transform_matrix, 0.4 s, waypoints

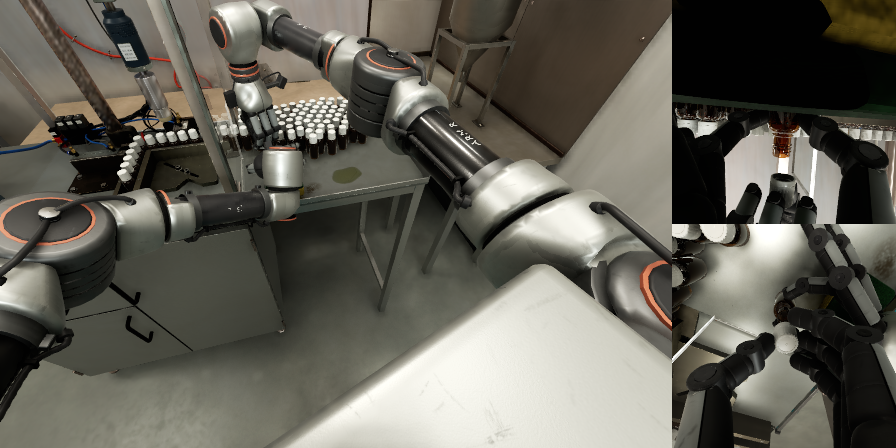R 749 -185 979, 0 0 -100, -96 -27 0, 17, tips 0 -16 144, 23 12 145, 0 19 147, -23 11 145. L 742 -189 907, 84 -9 -53, 9 100 -2, 23, tips 0 22 144, 23 -94 136, 0 -19 146, -23 -90 139. Camera 117 -39 1368, 56 -33 -76, -50 -86 0
right matrix: 0.268 -0.963 0.004 0.749 -0.963 -0.268 0.001 -0.185 0.000 -0.004 -1.000 0.979; gripper: 0.017; thumb: 0.000 -0.016 0.144; index: 0.023 0.012 0.145; middle: 0.000 0.019 0.147; ring: -0.023 0.011 0.145
left matrix: -0.530 0.091 0.843 0.742 0.030 0.996 -0.089 -0.189 -0.847 -0.021 -0.531 0.907; gripper: 0.023; thumb: 0.000 0.022 0.144; index: 0.023 -0.094 0.136; middle: 0.000 -0.019 0.146; ring: -0.023 -0.090 0.139

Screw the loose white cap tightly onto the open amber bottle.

right matrix: -0.107 -0.994 0.004 0.744 -0.994 0.107 -0.001 -0.184 0.001 -0.004 -1.000 0.978; gripper: 0.002; thumb: 0.000 -0.010 0.142; index: 0.023 0.013 0.145; middle: 0.000 0.010 0.144
left matrix: -0.530 0.091 0.843 0.740 0.030 0.996 -0.089 -0.197 -0.848 -0.021 -0.530 0.908; gripper: 0.009; thumb: 0.000 0.013 0.142; index: 0.023 -0.083 0.143; middle: 0.000 -0.008 0.143; ring: -0.023 -0.089 0.139
